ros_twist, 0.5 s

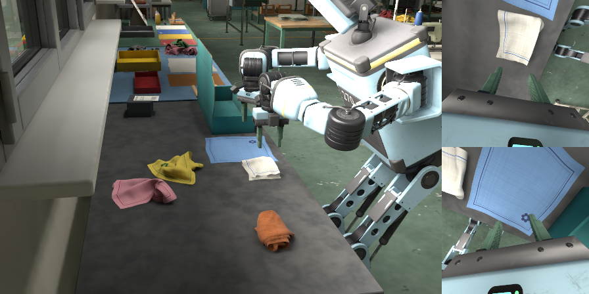R 465 -132 112, 0 5 -100, 62 -79 -4, 56. L 472 147 130, 0 0 -100, -100 1 0, 54. Base. Camera 882 1481 710, -17 -90 -40, -98 17 2

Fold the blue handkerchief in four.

right_twist: {linear: {x: 0.027, y: -0.067, z: 0.000}, angular: {x: -0.04, y: -0.03, z: 0.65}}
right_gripper: {position: 0.053}
left_twist: {linear: {x: 0.031, y: -0.121, z: -0.021}, angular: {x: -0.01, y: -0.01, z: -0.03}}
left_gripper: {position: 0.054}
cmd_vel: {linear: {x: 0.000, y: 0.000}, angular: {z: 0.000}}
